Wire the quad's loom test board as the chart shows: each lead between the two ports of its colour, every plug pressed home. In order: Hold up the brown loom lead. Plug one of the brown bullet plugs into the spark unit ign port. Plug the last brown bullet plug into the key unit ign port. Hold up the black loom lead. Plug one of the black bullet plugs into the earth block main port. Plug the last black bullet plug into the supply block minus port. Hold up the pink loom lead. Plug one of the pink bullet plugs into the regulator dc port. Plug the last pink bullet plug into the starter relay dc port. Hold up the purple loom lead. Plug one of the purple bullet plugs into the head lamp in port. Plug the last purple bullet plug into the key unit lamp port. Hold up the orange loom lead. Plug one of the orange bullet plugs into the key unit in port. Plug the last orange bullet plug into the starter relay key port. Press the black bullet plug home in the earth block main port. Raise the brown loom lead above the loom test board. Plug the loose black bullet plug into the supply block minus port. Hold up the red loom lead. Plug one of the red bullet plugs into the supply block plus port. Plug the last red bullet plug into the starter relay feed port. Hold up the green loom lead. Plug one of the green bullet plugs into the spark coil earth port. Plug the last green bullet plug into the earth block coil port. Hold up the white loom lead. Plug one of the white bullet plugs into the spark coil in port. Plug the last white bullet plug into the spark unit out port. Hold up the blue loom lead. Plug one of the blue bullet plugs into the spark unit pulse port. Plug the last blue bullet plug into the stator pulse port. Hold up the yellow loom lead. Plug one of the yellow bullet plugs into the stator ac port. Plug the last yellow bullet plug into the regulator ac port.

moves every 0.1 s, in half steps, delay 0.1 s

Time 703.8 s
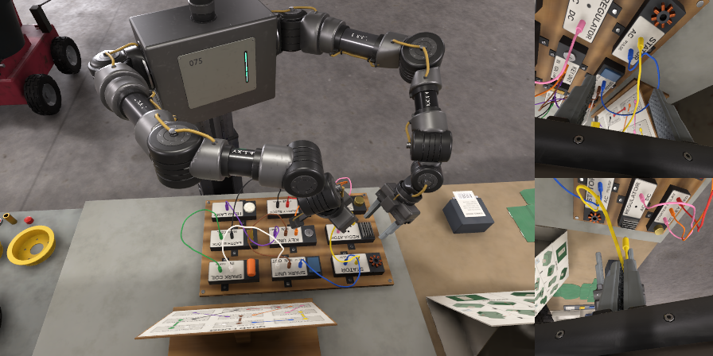C552 R550676358546584530445500584002e457614353 L577701368461590482540499408070e598611439

R523478500508500488500 L489422509511500480500
R515484499507500492500 L489454501510500482500
R509492499504500495500 L492480497
hold
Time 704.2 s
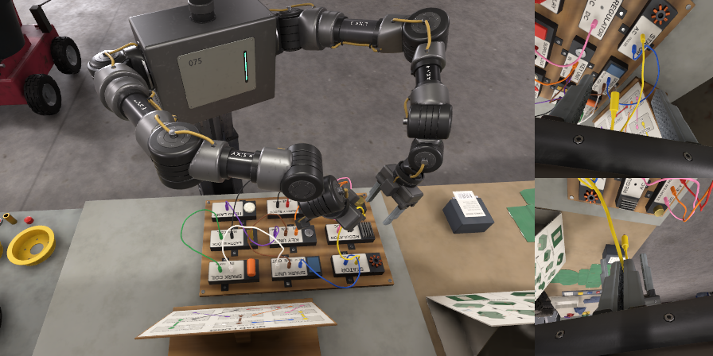C552 R553673357551579534445500584002e458615353 L575690369472595487540499408070e595601438

hold
hold
L499500502
hold
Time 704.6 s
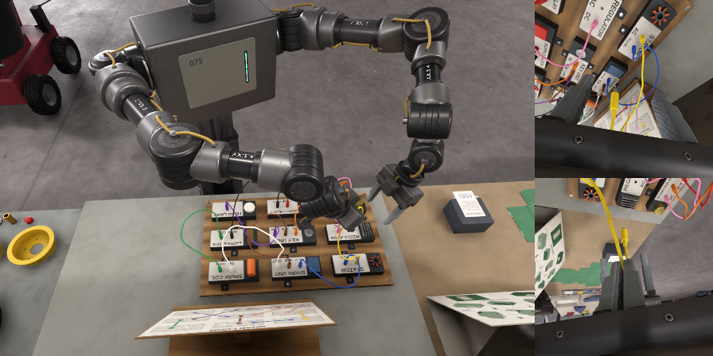C552 R554673358551579534445500584002e458615353 L575690369471595487540500408070e595601438

hold
R497500497 L498500499
hold
L497500501
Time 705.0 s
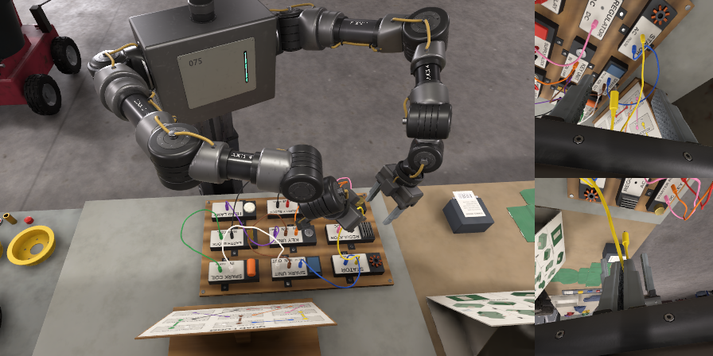C552 R553673357551579534445500584002e457615353 L575690369472595487540500408070e595601438

hold
hold
hold
hold
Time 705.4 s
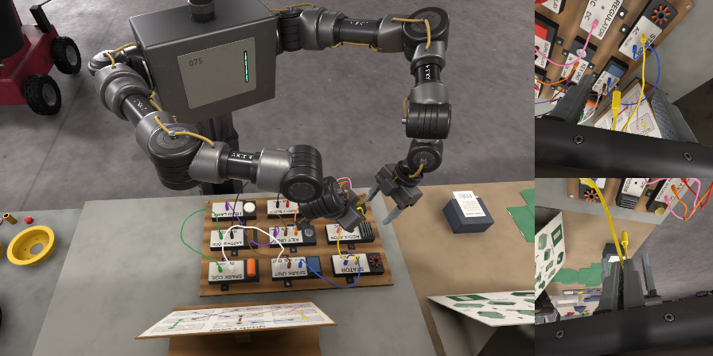C552 R553673357551579534445500584002e457615353 L575690369472595487540500408070e595601438

hold
hold
hold
hold
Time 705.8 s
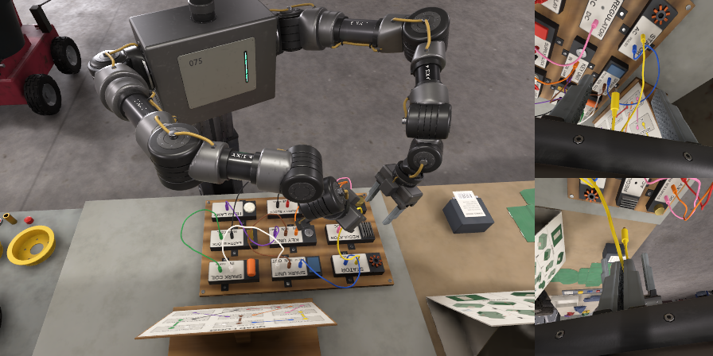C552 R554673357551579534445500584002e457615353 L575690369471595487540500408070e595601438

hold
L500500500
hold
L492504497501502498474
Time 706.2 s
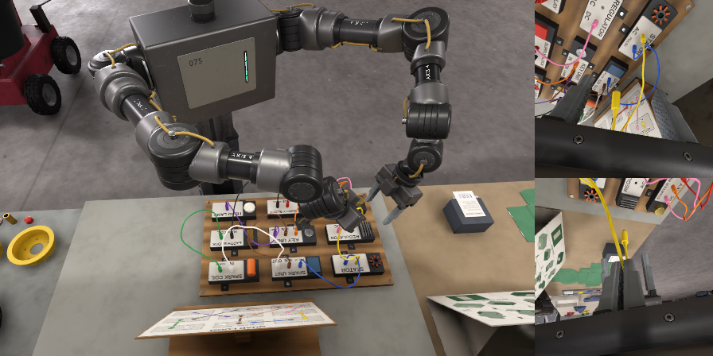C552 R553673357551579534445500584002e458615353 L575690369472595487540500408070e595601438

L477508494501502496500
L463512490502500494500e482496477
L458514488502500494500
L462514487
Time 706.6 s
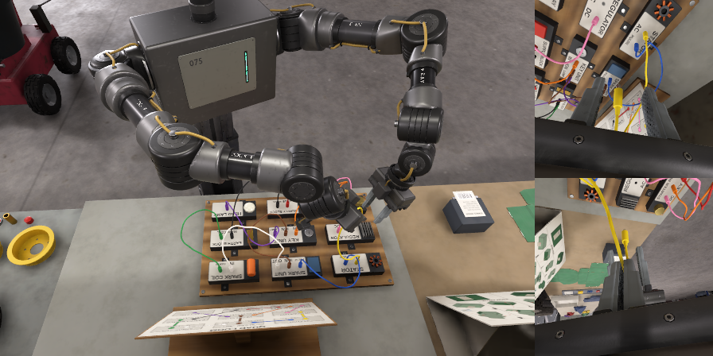C552 R554673357551579534445500584002e458615353 L569692367475596489539500408044e592601434

L466512488
L478508490
hold
L498500499
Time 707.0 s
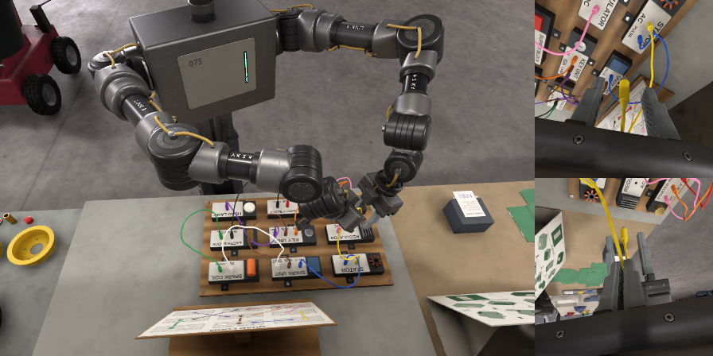C552 R553673357551579534445500584002e457615353 L564694365475596489539500408044e590602431

L500498500500500500460
L499498502500500500460
L499500502500500500460
hold
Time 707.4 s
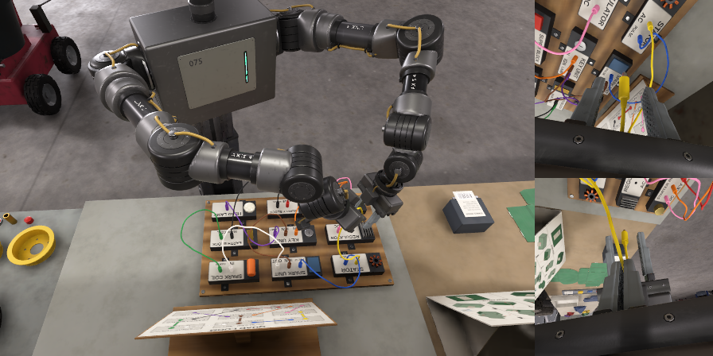C552 R553673357551579534445500584002e458615353 L564694365475596489539500408044e590602431

L500500500
hold
L498500499500500500463
hold
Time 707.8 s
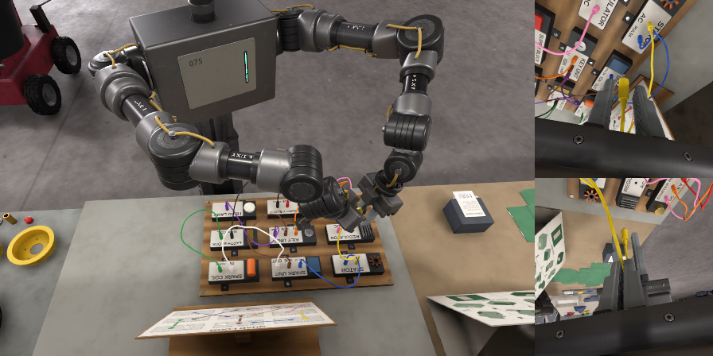C552 R554673357551579534445500584002e458615353 L564694365475596489539500408011e590602431

hold
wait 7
L502500501
hold
hold
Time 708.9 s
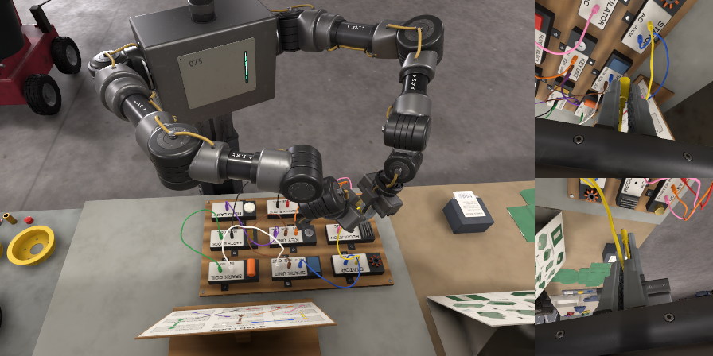C552 R553673357551579534445500584002e458615353 L564694365475596489539500408010e590602431

hold
R500498500500500500528
hold
hold
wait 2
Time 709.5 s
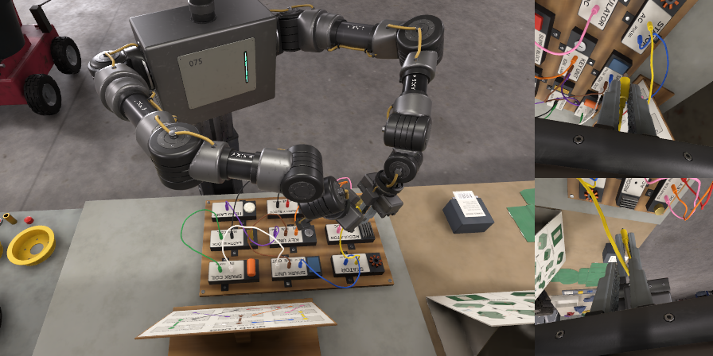C552 R554672357551579534445500584027e458615353 L564694365475596489539500408010e590602431

L500498500
hold
hold
R490494499 L506500502499504502500
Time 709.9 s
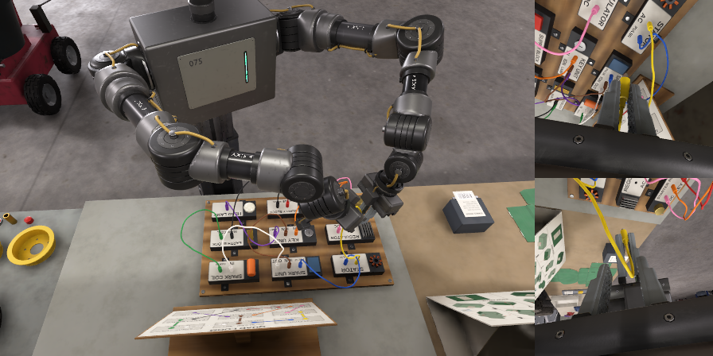C552 R554672357551579534445500584030e458615353 L564694365475596489539500408010e590602431

R475482492 L518500504499510508500
R448470484500500500539 L533504507496518518500
R419466483497498501500 L549514510493528527500
R392478489494496504500 L552542514492530529500
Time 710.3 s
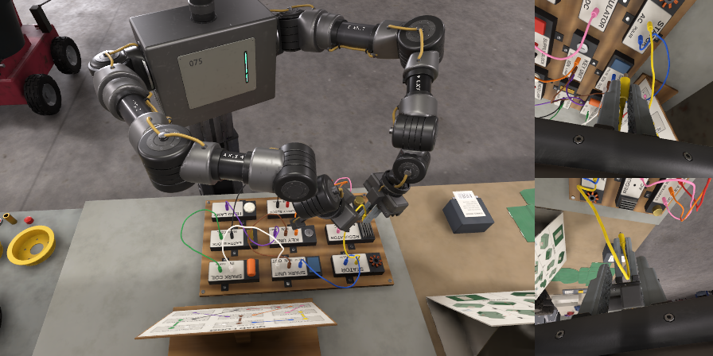C552 R546668355551579533445500584043e447613347 L569695366466593490530501405010e593606433

R374500499494492506500e390496452 L541580516492526525500
R363520506491490508500e383500458 L521612520495516515500
R358526509490490509500e383506464 L504624520
R358526509490490511500e390506475 L490614524e501580503
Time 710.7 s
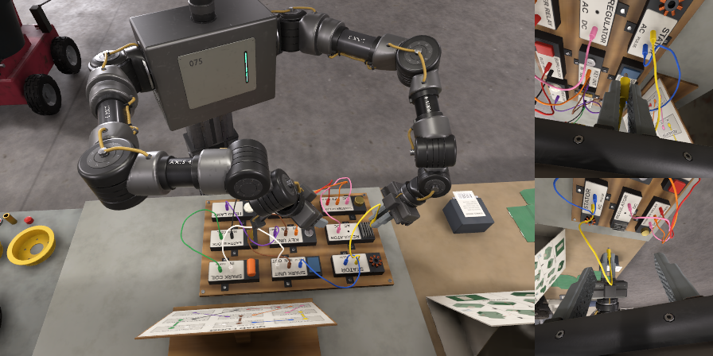C552 R521669355546583530441503581069e423613338 L576712370450586493514501401010e594622431

R357524510492490512500e390504482 L482594534498500499500
R356528512492488512500e393502491 L476578547
R359526511492488512500 L471560555
R359526511492490512500 L471546554
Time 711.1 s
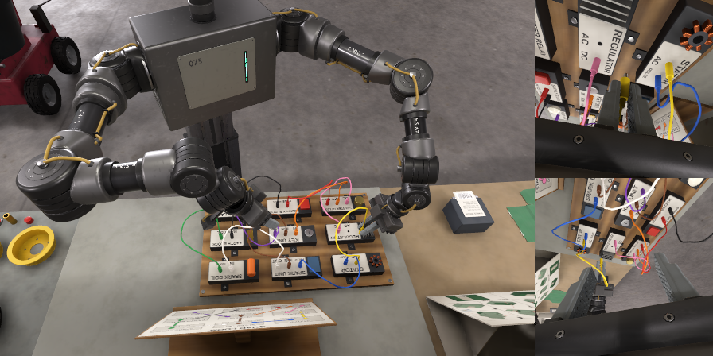C552 R492674357538588527435504576069e401614335 L572731377450587493514500401010e597633436

R358524509492490512500 L478532541
R358526509492488512500 L485522525
R358526509492488510500e392480526
R358526509492488512500e390480530
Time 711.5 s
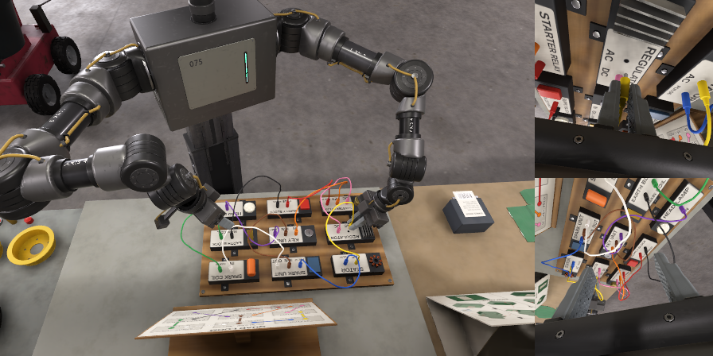C552 R463679358530592524430504571069e378614338 L568738385450587493514500401010e599636440

R357524510492490512500e392488539 L500498500
R359526511494490513500e396492545
R358526509494488513500e397488554
R364524509494488511500e403488560
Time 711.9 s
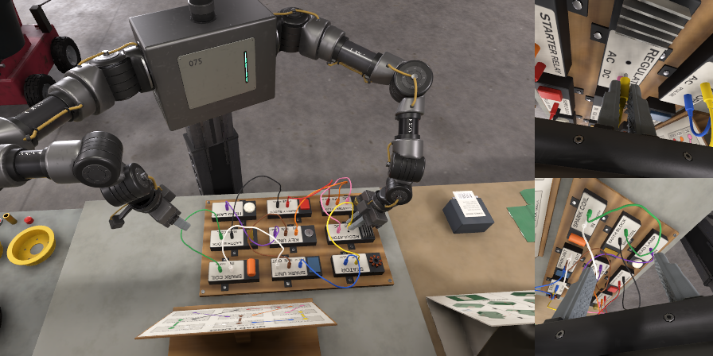C552 R434684360521596520425503566069e355611348 L568738385450586493514500401010e599636440

R375522508494490511500e410492560
R396516507495492509500e429500554
R424512506496494507500e452506541
R457508502498496506500e476502521
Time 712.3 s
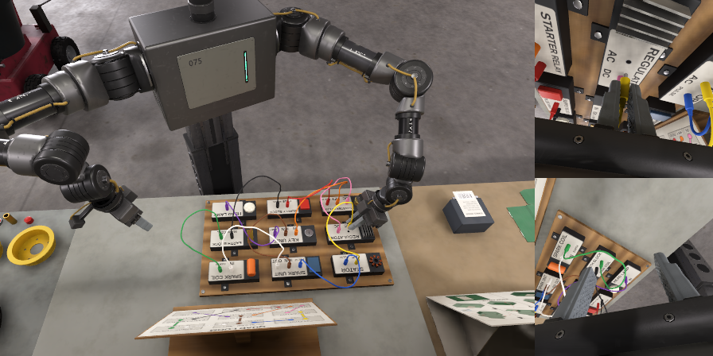C552 R410689362515597517420501561069e340611359 L568738385450587493514500401010e599636440

R483504501
hold
hold
hold
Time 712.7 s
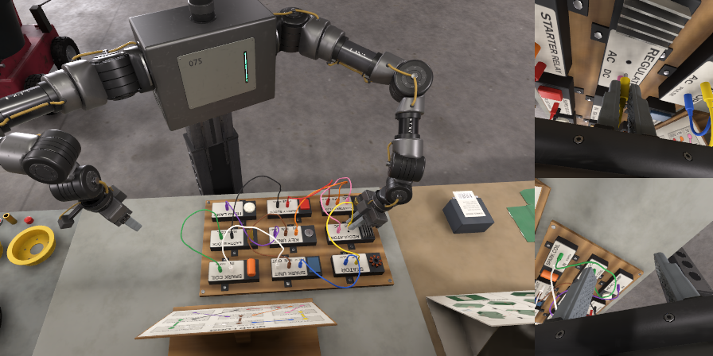C552 R407689362513598517420500560069e339611360 L568738385450586493514500401010e599636440

hold
hold
hold
R502500501
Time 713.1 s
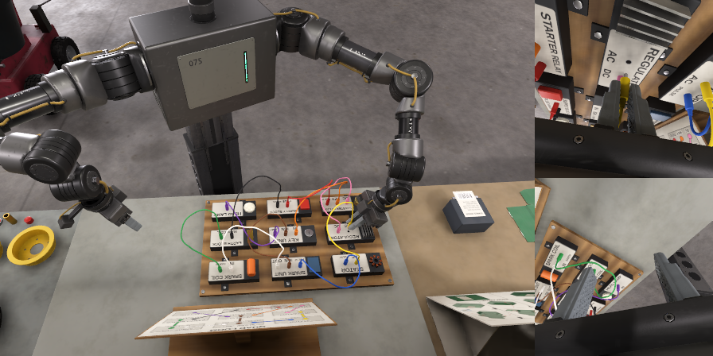C552 R406689362513598517420500560069e339611360 L568738385450587493514500401010e599636440

hold
hold
hold
L502512501
L506524500500498500500
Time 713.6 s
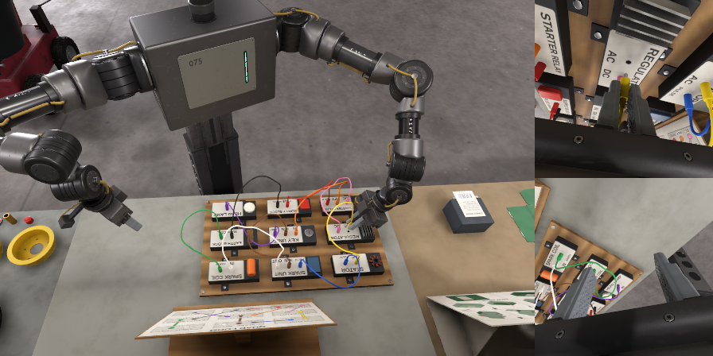C552 R407689362513598517420500560069e339611360 L568738385450587493514500401010e599636440

L504530499
L503528499
L500526500
L500526500
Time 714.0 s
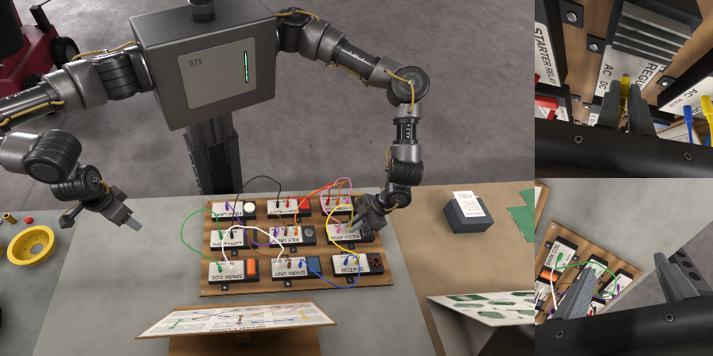C552 R407689362513598517420500560069e339611360 L569743385450586492515500401010e597640439

L500524500
hold
hold
hold
hold
